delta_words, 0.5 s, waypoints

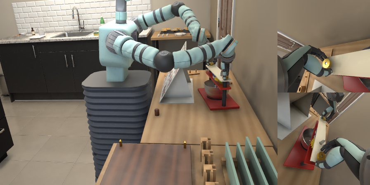R 397 429 1237, 0 100 0, 40 0 92, 36, tips 12 15 105, 20 63 106, 5 64 105. L 395 429 1494, 0 100 0, -80 0 -60, 35, tips 12 -16 104, 20 -63 105, 6 -63 105. Base. Camera 605, -3 36 93, 100 7 0

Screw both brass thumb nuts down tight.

R right 0 cw 1 close 13t500507500i500493500m500494500 L right 0 cw 2 close 10t500495500i500505500m500504500 B500500500
